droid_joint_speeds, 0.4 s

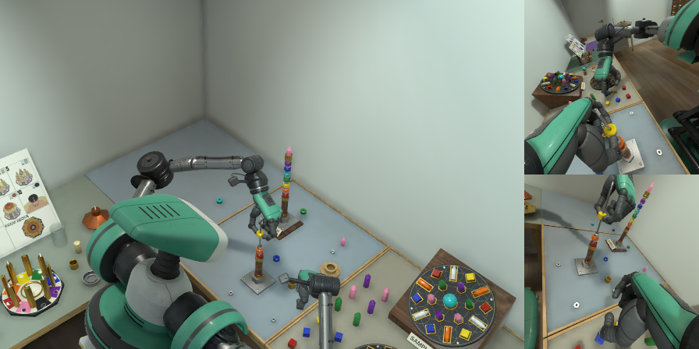R joints 66 85 -32 131 108 -67 3, 427 -196 894, -14 14 -98, 71 71 0, 16, tips 17 25 106, 17 68 108, 6 44 74, -10 40 66, -21 39 59. L joints 118 38 -79 97 129 -76 -16, 456 4 970, -32 -4 -95, -11 99 -1, 8, tips 18 -30 106, 18 -62 108, 6 -44 66, -10 -41 60, -21 -40 54. Torso joints 109. Base. Camera -414 -885 2257, 54 55 -64, 74 -68 4

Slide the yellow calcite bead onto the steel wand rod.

[0.22, -0.55, -0.11, -0.13, -0.55, -0.28, 0.56, 0.84, 0.000, 0.000, 0.000, 0.000, 0.000, 0.000, 0.000, 0.000, 0.000, 0.000, 0.000, 0.000, 0.000, 0.000, 0.000, -0.16, 0.06, -0.05, 0.12, -0.14, 0.13, -0.05, 0.96, 0.000, 0.000, 0.000, 0.000, 0.000, 0.000, 0.000, 0.000, 0.000, 0.000, 0.000, 0.000, 0.000, 0.000, 0.000, 0.000, 0.000, 0.000, 0.000]
